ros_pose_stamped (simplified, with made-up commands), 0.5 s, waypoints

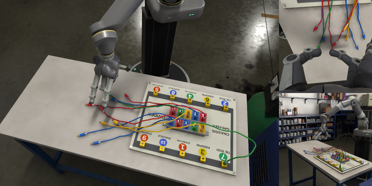R 492 -409 146, 4 -3 -100, 83 -55 5, 22, tips 0 -24 158, 30 125 157, 0 21 160, -30 125 157. Base. Camera 1084 -406 919, -55 12 -83, 22 98 0
pose: {position: {x: 0.4920, y: -0.4089, z: 0.1464}, orientation: {x: 0.881, y: 0.472, z: 0.013, w: 0.023}}
gripper: {position: 0.0221}
thumb: {thumb_x: 0.0000, thumb_y: -0.0240, thumb_z: 0.1578}
index: {index_x: 0.0303, index_y: 0.1247, index_z: 0.1567}
middle: {middle_x: 0.0000, middle_y: 0.0214, middle_z: 0.1600}
ring: {ring_x: -0.0303, ring_y: 0.1245, ring_z: 0.1566}
base: {forward: 0.0000, left: 0.0000, turn_left: 0.000}

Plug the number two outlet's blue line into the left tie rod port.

pose: {position: {x: 0.4865, y: -0.4088, z: 0.0610}, orientation: {x: 0.879, y: 0.476, z: 0.015, w: 0.024}}
gripper: {position: 0.0222}
thumb: {thumb_x: 0.0000, thumb_y: -0.0243, thumb_z: 0.1575}
index: {index_x: 0.0303, index_y: 0.1243, index_z: 0.1571}
middle: {middle_x: 0.0000, middle_y: 0.0212, middle_z: 0.1600}
ring: {ring_x: -0.0303, ring_y: 0.1243, ring_z: 0.1570}
base: {forward: -0.0001, left: 0.0000, turn_left: 0.000}
